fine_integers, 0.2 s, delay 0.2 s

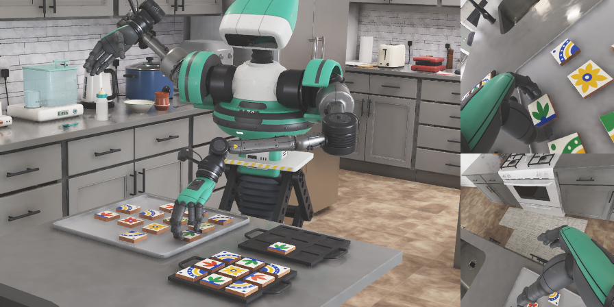R 415 -318 420, 77 23 -59, 4 -95 -31, 96, tips 15 -12 123, 21 106 124, 4 106 125, -13 107 122, -28 104 102. L 578 27 25, 1 0 -100, -98 20 -1, 58, tips 15 -10 124, 23 -83 125, 6 -83 125, -10 -40 66, -21 -39 60. Base. Camera 2230 836 632, -90 -38 -21, -39 92 3
41495,-31796,41951,-25575,1479,-12193,9600,1495,-1203,12307,2112,10563,12425,395,10632,12533,-1254,10667,12163,-2812,10436,10223,57810,2732,2542,-19874,24218,-91,5810,1521,-1001,12449,2328,-8298,12542,587,-8325,12496,-982,-4044,6582,-2138,-3883,5968,0,0,0

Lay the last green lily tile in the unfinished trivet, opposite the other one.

41485,-31778,41959,-25576,1478,-12195,9600,1492,-1201,12307,2112,10562,12425,393,10631,12533,-1256,10666,12164,-2813,10435,10223,57832,2746,2219,-19865,24219,-106,5789,1463,-1051,12376,2326,-8316,12543,585,-8336,12496,-988,-4044,6586,-2110,-3903,5929,-5,-16,0
